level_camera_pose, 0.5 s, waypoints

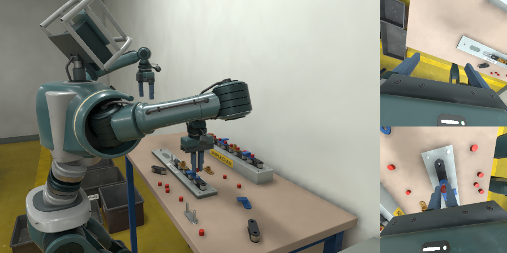R 25 390 920, 0 100 1, -90 0 -43, 14. L -224 187 1381, 0 100 0, 56 0 -83, 110. Base. Camera 1316, 0 25 97, 100 0 0
R506598480500600501410500457014 L444547595500600500556500417110 B500500500

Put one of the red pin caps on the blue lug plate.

R506600480500600500410500457000
